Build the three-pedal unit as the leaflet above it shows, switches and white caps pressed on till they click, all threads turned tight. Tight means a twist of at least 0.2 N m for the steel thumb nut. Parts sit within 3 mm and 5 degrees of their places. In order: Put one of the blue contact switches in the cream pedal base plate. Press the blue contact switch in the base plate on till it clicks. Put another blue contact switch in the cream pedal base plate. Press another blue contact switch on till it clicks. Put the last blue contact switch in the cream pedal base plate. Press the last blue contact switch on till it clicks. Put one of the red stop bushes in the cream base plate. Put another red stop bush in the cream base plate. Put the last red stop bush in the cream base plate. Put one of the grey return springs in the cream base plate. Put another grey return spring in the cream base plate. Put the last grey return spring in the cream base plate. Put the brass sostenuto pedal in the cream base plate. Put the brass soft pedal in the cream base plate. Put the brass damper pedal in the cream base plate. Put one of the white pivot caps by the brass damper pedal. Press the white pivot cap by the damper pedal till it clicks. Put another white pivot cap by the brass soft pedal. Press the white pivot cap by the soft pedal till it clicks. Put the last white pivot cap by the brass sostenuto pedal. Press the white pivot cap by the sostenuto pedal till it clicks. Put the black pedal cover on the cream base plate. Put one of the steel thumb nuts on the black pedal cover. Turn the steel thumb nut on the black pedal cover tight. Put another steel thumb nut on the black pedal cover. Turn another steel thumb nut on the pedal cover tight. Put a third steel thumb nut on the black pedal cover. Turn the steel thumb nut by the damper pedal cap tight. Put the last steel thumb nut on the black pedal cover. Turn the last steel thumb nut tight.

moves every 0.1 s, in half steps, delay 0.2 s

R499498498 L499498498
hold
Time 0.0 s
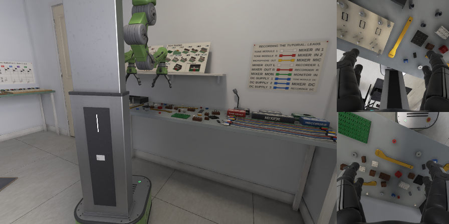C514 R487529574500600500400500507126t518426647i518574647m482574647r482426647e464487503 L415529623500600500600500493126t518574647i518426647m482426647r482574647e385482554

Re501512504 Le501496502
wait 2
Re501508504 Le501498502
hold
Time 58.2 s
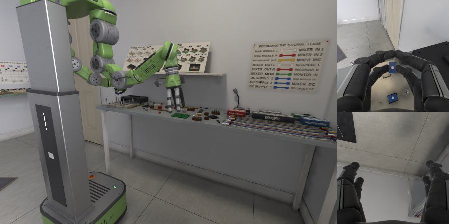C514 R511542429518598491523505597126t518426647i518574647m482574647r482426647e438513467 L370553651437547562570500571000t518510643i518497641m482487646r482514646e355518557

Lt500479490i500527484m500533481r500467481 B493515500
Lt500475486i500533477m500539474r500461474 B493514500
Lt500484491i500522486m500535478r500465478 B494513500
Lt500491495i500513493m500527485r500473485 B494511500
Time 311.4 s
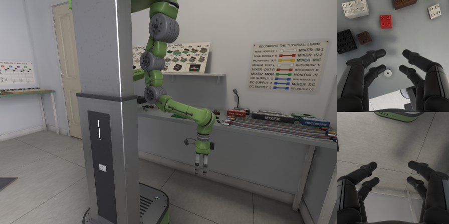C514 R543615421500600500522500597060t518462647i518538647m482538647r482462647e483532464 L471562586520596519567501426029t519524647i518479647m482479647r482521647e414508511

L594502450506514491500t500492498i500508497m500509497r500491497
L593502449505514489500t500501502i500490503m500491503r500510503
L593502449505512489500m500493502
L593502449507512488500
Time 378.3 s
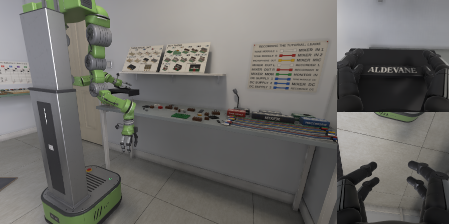C514 R443615469500600500523500597060t518462647i518538647m482538647r482462647e384532513 L387538653541537583590500456117t518567647i518434647m482430646r482570646e307519549

L477538452m500531504r500469504
L488546475
L496542491m500532504r500468504
L499532498m500533504r500467504
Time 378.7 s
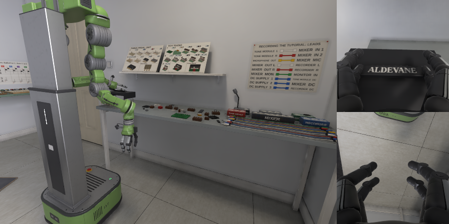C514 R443615469500600500523500597060t518462647i518538647m482538647r482462647e384532513 L381544640541537583590500456117t518567647i518434647m482430646r482570646e296519540

L499522498m500534504
L497514499r500466504
Lm500535504r500465503
Lm500536504
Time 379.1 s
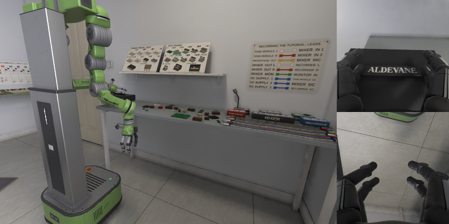C514 R443615469500600500523500597060t518462647i518538647m482538647r482462647e384532513 L381551639541537583590500456116t518567647i518434647m482430646r482570646e295520539

Lr500464503
Lm500537504
L501498497m500538503r500463503
L505498497
L507496496500502500500m500539503r500462503
Lm500540503r500461503
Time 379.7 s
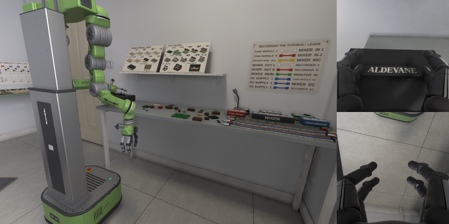C514 R443615469500600500523500597060t518462647i518538647m482538647r482462647e384532513 L381552639541537583590500456116t518567647i518434647m482430646r482570645e295521539

Lr500460503
L499498498m500541503
Lr500459503
Lm500542503
L499498498500498500500r500458503
L499504498m500543503
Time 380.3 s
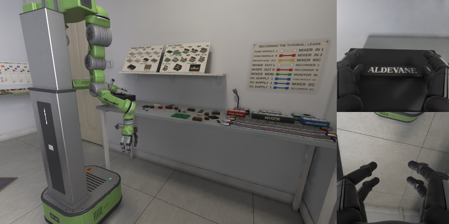C514 R443615469500600500523500597060t518462647i518538647m482538647r482462647e384532513 L382551639542537583589500455116t518567647i518434647m482430645r482570645e295521540

L499512498r500457503
L499516498m500544503
L499514498r500456503
L499512498m500545503
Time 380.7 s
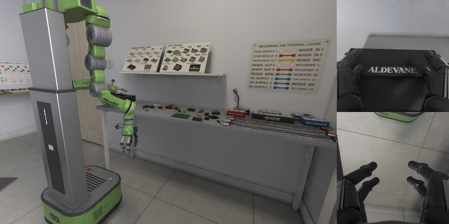C514 R443615469500600500523500597060t518462647i518538647m482538647r482462647e384532513 L382553639541537583590500456116t518567647i518434647m482430645r482570645e295521540

L499510498r500455503
L499508498
L499510498m500546503r500454503
L499514498
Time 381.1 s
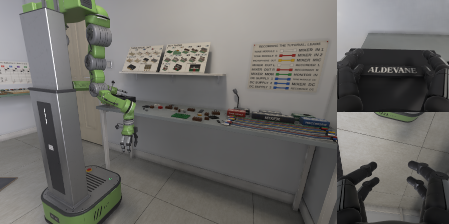C514 R443615469500600500523500597060t518462647i518538647m482538647r482462647e384532513 L382556639541537583590500456116t518567647i518434647m482430646r482570645e295522540

L499520498
L499524498
hold
hold
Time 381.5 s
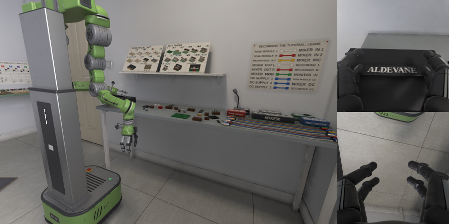C514 R443615469500600500523500597060t518462647i518538647m482538647r482462647e384532513 L382557639542536583590500456116t518567647i518434647m482430645r482569646e296523540

L497514499
L497506499
L498504501
hold
